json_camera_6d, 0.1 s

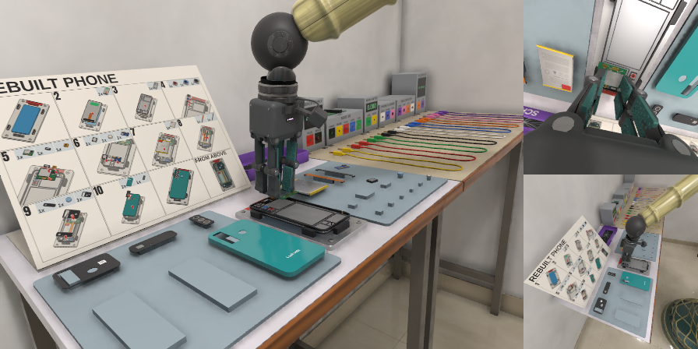R 23 12 645, -2 92 39, -70 27 -66, 25. Camera 1140, -7 -95 -29
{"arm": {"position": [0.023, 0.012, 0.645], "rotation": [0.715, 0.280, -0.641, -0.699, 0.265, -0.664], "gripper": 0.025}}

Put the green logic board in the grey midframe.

{"arm": {"position": [0.016, 0.020, 0.645], "rotation": [0.715, 0.284, -0.638, -0.698, 0.261, -0.666], "gripper": 0.024}}
